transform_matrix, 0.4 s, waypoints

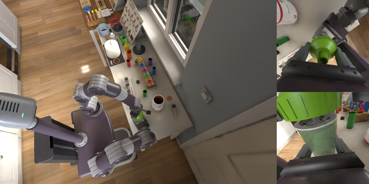R 344 83 66, -19 96 -22, 98 19 -1, 70. L 347 68 168, 0 -1 -100, -74 -67 0, 83. Base. Camera 307 -255 1228, 9 42 -90, 95 -30 -5
right matrix: -0.033 0.981 -0.190 0.344 0.213 0.193 0.958 0.083 0.976 -0.009 -0.216 0.066; gripper: 0.070
left matrix: 0.672 -0.740 0.003 0.347 -0.740 -0.672 -0.005 0.068 0.006 0.002 -1.000 0.168; gripper: 0.083
base: 0.000 0.000 0.000

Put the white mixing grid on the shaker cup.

right matrix: -0.042 0.979 -0.197 0.345 0.207 0.202 0.957 0.083 0.977 0.000 -0.211 0.065; gripper: 0.061
left matrix: 0.672 -0.740 -0.002 0.346 -0.740 -0.672 -0.004 0.068 0.001 0.004 -1.000 0.145; gripper: 0.073
